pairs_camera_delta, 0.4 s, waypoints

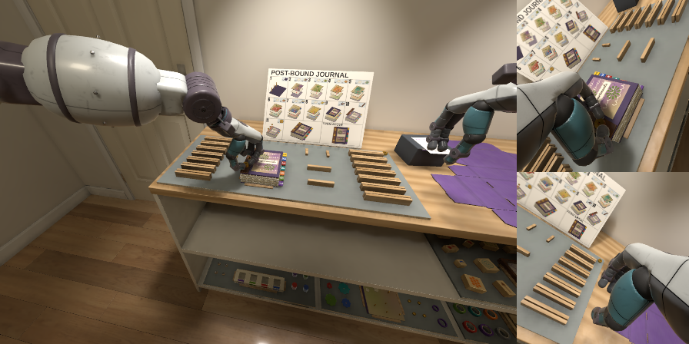R 449 -53 463, 0 79 61, 19 -60 78, 40, tips 22 28 153, 30 88 154, 6 88 154. L -38 -18 607, -5 80 59, -73 38 -57, 5, tips 25 -38 134, 27 -72 135, 9 -56 79. Base. Camera 412, 0 -79 -61

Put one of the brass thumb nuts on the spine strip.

R: position x=+0 y=+0 z=+1 rotation rx=-0.1 ry=+0.0 rz=+0.0 grip=+1 thumb thumb_x=+0 thumb_y=+0 thumb_z=+0 index index_x=+0 index_y=+1 index_z=+0 middle middle_x=+0 middle_y=+0 middle_z=+0 | L: position x=+2 y=-1 z=+1 rotation rx=-0.8 ry=+24.7 rz=+18.9 grip=-5 thumb thumb_x=+0 thumb_y=-8 thumb_z=-3 index index_x=+1 index_y=+6 index_z=-3 middle middle_x=+0 middle_y=+0 middle_z=+0 | base forward=+0 left=+0 turn_left=+0.0
